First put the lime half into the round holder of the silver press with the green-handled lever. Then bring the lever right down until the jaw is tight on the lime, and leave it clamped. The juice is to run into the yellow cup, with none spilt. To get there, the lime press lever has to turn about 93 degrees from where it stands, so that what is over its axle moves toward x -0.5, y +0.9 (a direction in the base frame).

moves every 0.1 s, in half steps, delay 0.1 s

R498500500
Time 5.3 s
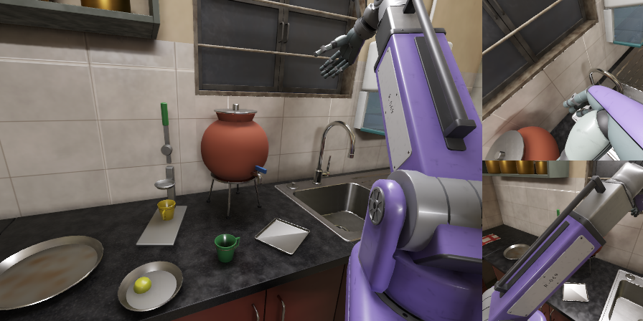C518 R567477454419554523546535581093t515490622i521603619m504605623r487605619l472602598e592460400

Rm500499500
Ri498500500m500485501r500493502l500498501
Ri496500500m500461494r500464501l501481507
Ri495500500m501443477r501442485l504457503
Rm502450466r503440464l509440482
Rm502472471r504463462l509453467
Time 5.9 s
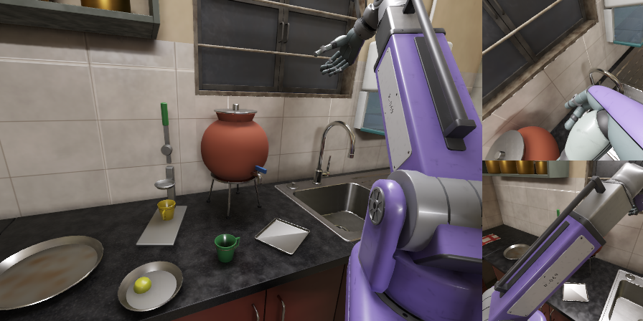C518 R566477454419553523546536581070t515490622i516603619m505547603r489546606l475557602e592460400

Rr503485473
Rm501497494l502495488
Rr500499495l502498494
R484504501496500500500t500504500i500497501m500499499r500499497
R460512503490500501500t500508500i499494502
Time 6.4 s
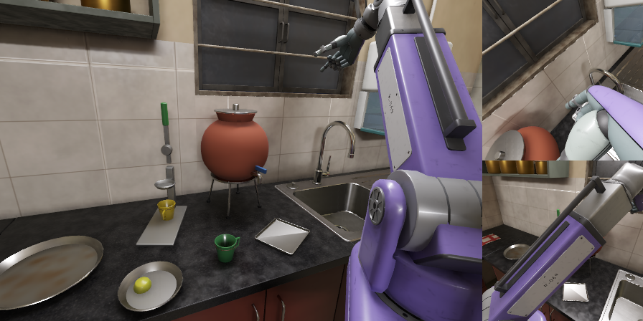C518 R566477454419554522546536581064t515491622i516603619m507536587r491531579l481533572e591460400

R430524503482500501500t500510500i499491503r500500499
R406532499476500498500t500510500i499490503
R394538493476500496500t500510500i500490502
R393540484478498496500t500511500i500490502
R394542475478498494500t500510500i500489501
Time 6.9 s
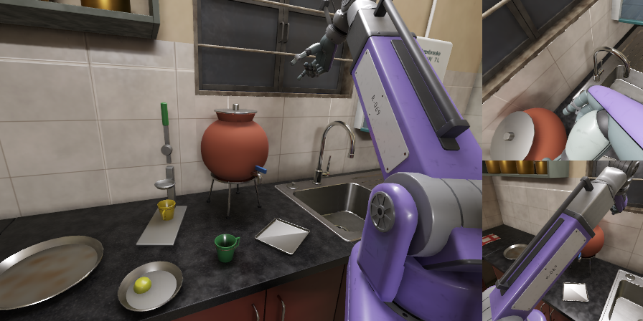C518 R542486452419558511547550573040t515507622i515588622m506536587r491531579l482532571e571462405

R398542469480500493500t500508500i500494501
R402544465483500491500i500496500
R402546461485498489500t500499500i500494500m500500499r500500499
R407548457487498489500t501513498i502479498m500499496r500499496l501500497
R407550453489498487500t500497500i500501500m499500500r500500499l501500500
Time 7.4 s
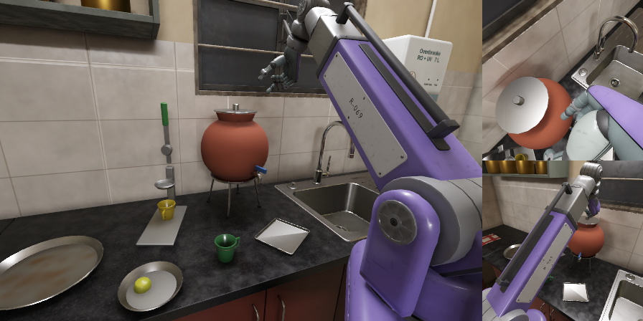C518 R514500441426567501552556565018t516519622i516569623m506536585r491531577l482532569e547468401

R411552450489498487500t500498500m500500501l500500501
R414552446491498487500t500496500i499511500
R418556444493498487500
R420558442493496485500
R422558442495496486500
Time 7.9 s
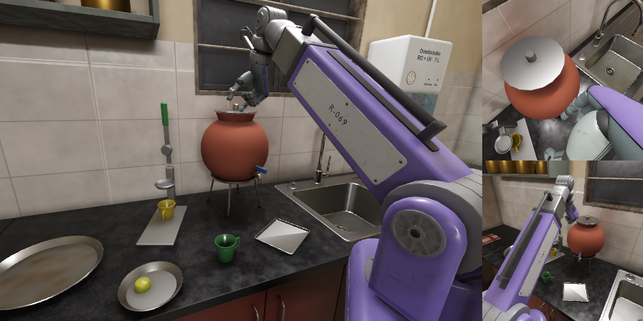C518 R494514427434575496557554562027t516516622i515580623m506536586r491531578l481532570e525477392

R426558441497496486500
R430562439499496486500
R430564435501496486500
R434566435503496486500
R438568436503494486500
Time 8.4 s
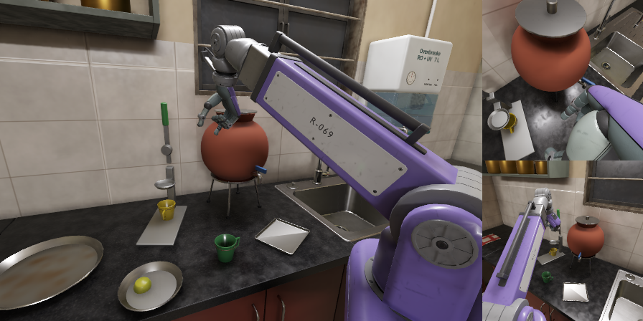C518 R476531410445583494562545564027t516516622i515580623m506536586r491531578l481532570e505490378

R440570436503494486500
R442574434505494486500
R447576432507494486500
R449578432509492489500
R453578433511492491500
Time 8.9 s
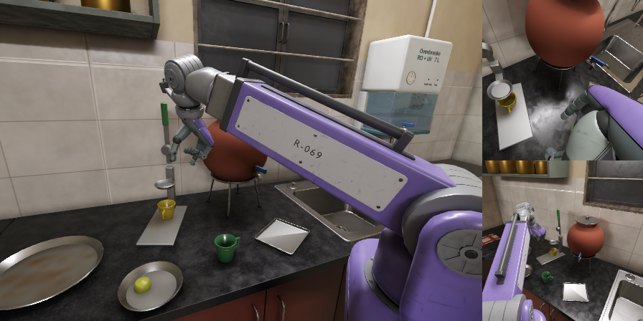C518 R462551392456590497563533570027t516516622i515580623m506536586r491531578l481532570e489506361

R455580433511492491500
R459580433511490491500
R460584435513490491500
R464584435513490493500
R466586435513490493500
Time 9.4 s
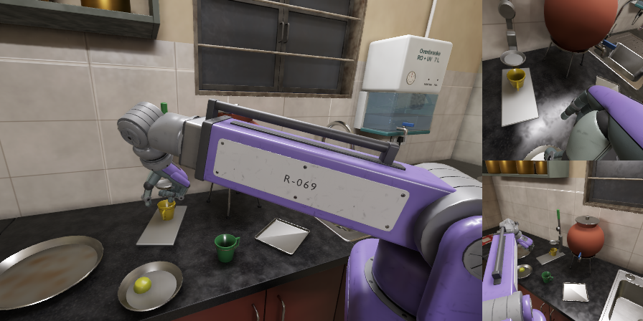C518 R451574375464593505560519578027t516516622i515580623m506536586r491531578l481532570e479526342

R470588436514488495500
R472588436514486497500
R476586438514488497500
R478582444512488497500
R483570453510490499500
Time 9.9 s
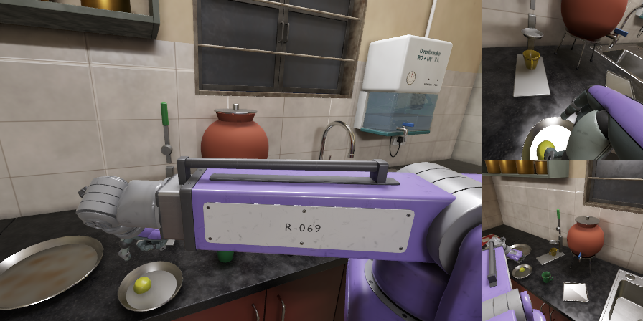C518 R443597358466593515551505586027t516516622i515580623m506536586r491531578l481532570e474549324

R490550467508492501500
R495528482
R500510494500498500500
R502500500
hold
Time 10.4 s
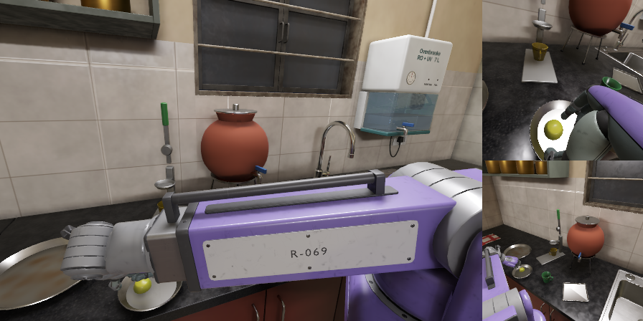C518 R442605353466592517548502588027t516516622i515580623m506536586r491531578l481532570e474556319

hold
hold
hold
R502498502
R504496504
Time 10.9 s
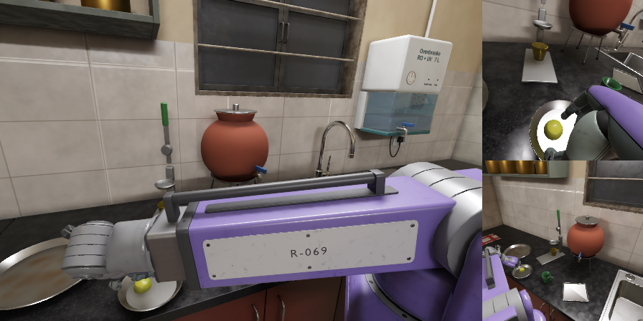C518 R442605354466592517548502588027t516516622i515580623m506536586r491531578l481532570e474555319

hold
R502498502
hold
hold
R507512517
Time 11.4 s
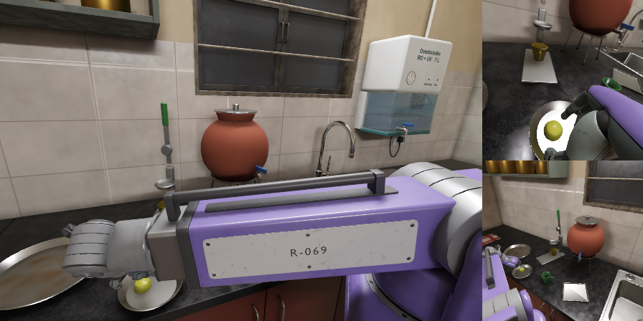C518 R442604354466592517548502588027t516516622i515580623m506536586r491531578l481532570e474555319

R510526533
R511538539
R510544533
R509540521
R503532510
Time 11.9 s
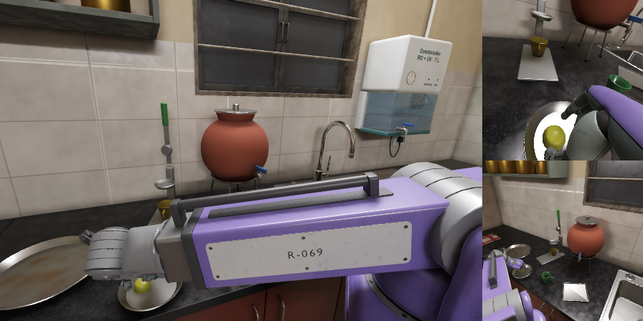C518 R444614361466592517548502588027t516516622i515580623m506536586r491531578l481532570e475563325

R502524504
R502516502
hold
R502502500
hold
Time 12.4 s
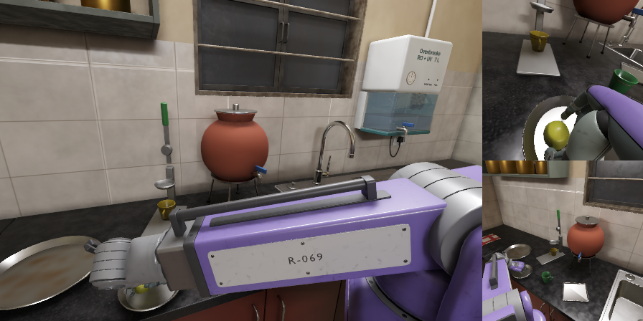C518 R444618362466592517548502588027t516516622i515580623m506536586r491531578l481532570e475566325

hold
R502498502
Rt500502500i500495500
Rt500505500i500492500
Rt500509500
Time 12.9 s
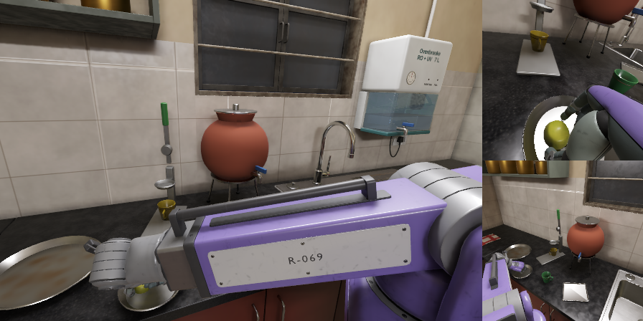C518 R444618362466592517548502588024t516517622i515576623m506536586r491531578l481532570e475566325

Rt499509500
Ri499497500
Rt500497500i500501500
Rt501501499i501495500m500500498r500499498l501500499
Rt501503499i501494500m500498496r500499496l502499496
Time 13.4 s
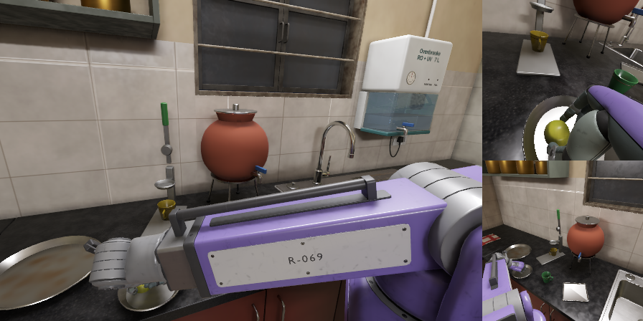C518 R444618362466592517548502588017t515522622i515573623m506536586r491531578l482532570e475566325

Rt500505499i500493499m500498496
Rt500507499i500493499m500498496r500499496l502499496
Rm500498496r500499496l502499496
Rm500499496r500499496
Rt500507499m500499496r500499496l501500498
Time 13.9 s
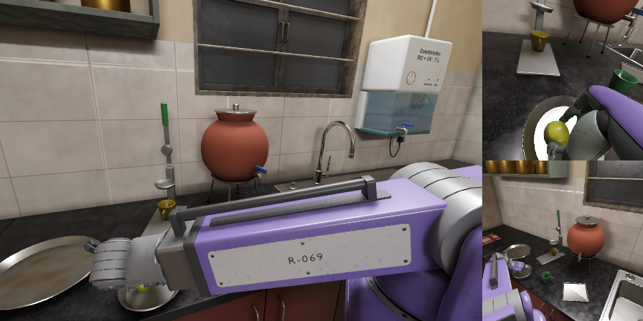C518 R444618362466592517548502588014t515523622i515570623m507533580r492530572l483530563e475566325

Rm500499496r500499496l500501498
R500490502
R498476506m500500497r500500497l500501499
R495452518
R494430532500502500500
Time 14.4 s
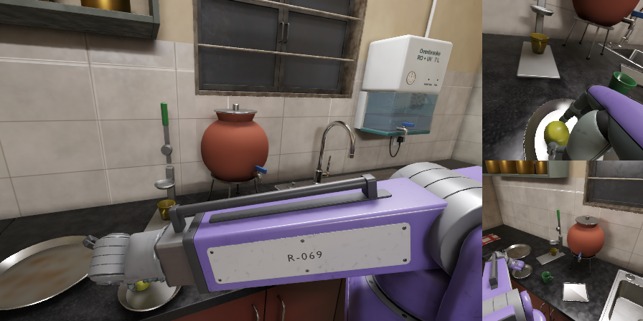C518 R443613363466592517548502588013t515524622i515571623m507533575r492529569l483531560e475562327

R493416550500508500500r500500497l501500500
R491412566500512500500
R493418578502514500500
R492424586502516500500
R494428592502516502500
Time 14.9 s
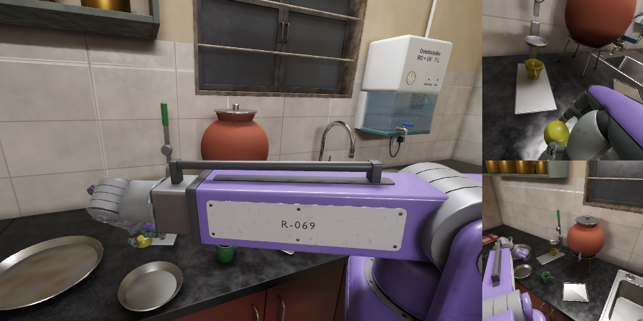C518 R441592380468593520556502583013t515524622i515571623m507533574r492529567l483531560e468545340

R493434596500516502500
R495440600500516500500
R493446604502516500500
R493454604502516500500
R493462606502514500500
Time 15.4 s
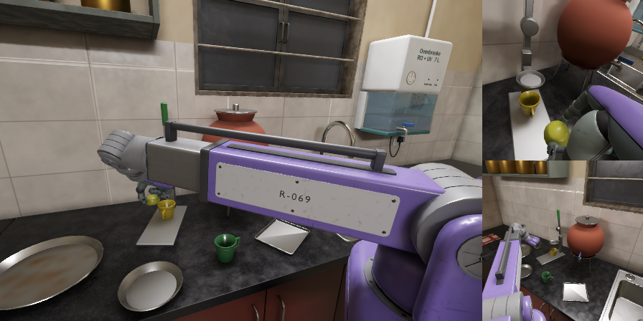C518 R438576409471593524569502573013t515524622i515571623m507533574r492529567l483531560e460533362

R491470606502514500500
R491480598502514500500
R495488576502510500500
R496494552502506500500
R500496524
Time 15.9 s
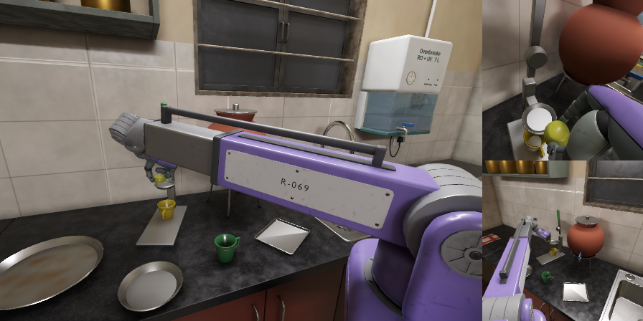C518 R435572428474593527575502567013t515524622i515571623m507533574r492529567l483531560e452529382

R501498508
hold
hold
hold
hold
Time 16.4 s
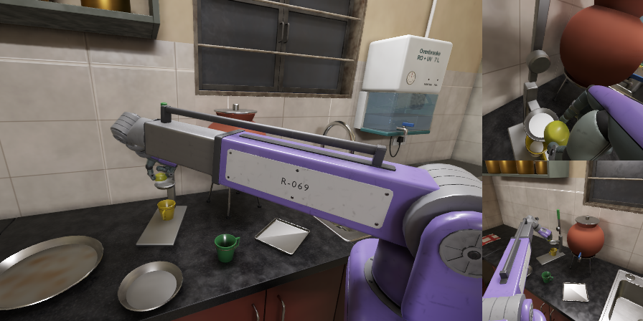C518 R435572429474592528575501566013t515524622i515571623m507533574r492529567l483531560e452529383

hold
R502498498
hold
R502498498
hold
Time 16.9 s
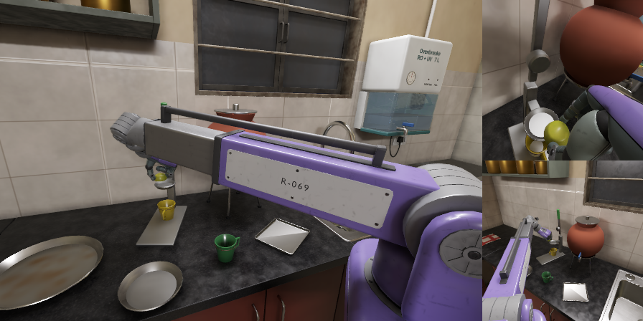C518 R435572429474592528575501566013t515524622i515571623m507533574r492529567l483531560e452529382

hold
R503502518
R501508536
R501518548
R501526546
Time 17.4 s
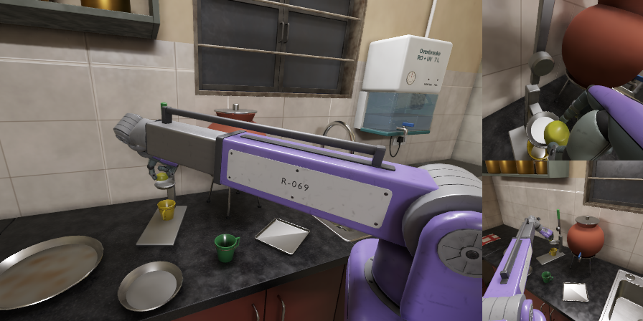C518 R435575436474593527575501566013t515524622i515571623m507533574r492529567l483531560e451531388

R501532536
R502534522
R501526510
R502518504
R502508500
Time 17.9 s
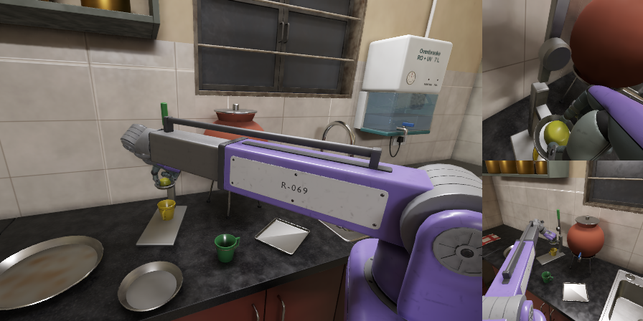C518 R434582441474593528575501566013t515524622i515571623m507533574r492529567l483531560e451537393

hold
hold
R502500500t501505499i501495500
Rt500502500i500498500r500500499
R502500500t500499500i500500499r500500501l500500501
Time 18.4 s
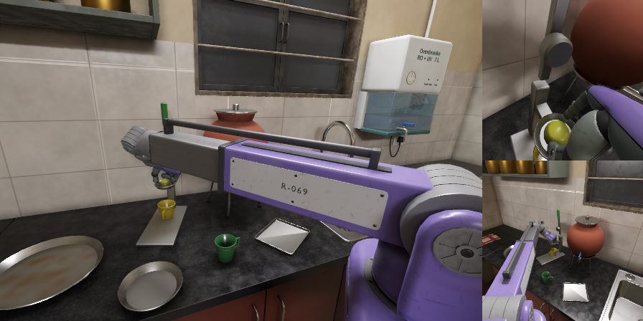C518 R435583441474592528575501566013t515524622i515571623m507533574r492529567l483531560e451538393

Ri500501500r499500500l499500500
Rt500498500i500501500r500500499l501500500
R502496500i500502500r500500499l501500500
R502484500t500496500i500503500
R502466500t499496500
